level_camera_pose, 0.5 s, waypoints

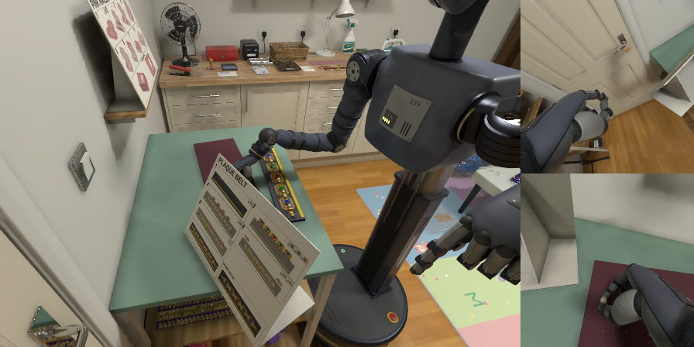R -54 685 765, 3 90 -44, -100 0 -6, 1, tips 15 35 124, 16 58 125, 7 45 63, -10 43 56, -22 42 51. L 275 305 206, 0 100 0, 93 0 37, 0, tips 33 -78 94, 28 -110 121, 5 -40 64, -10 -38 59, -22 -37 55. Base. Camera 718, 2 62 78, 100 -3 0
R486671441503590456400500494001t500500500i500500500m500500500r500500500l500500500 L569576301500600500593500537000t500500500i500500500m500500500r500500500l500500500 B500500500

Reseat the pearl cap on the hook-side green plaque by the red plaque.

R486673442503581442400500494000t501508498i501493498m500499500r500499500l501499501 L569576302i500501500l500500501
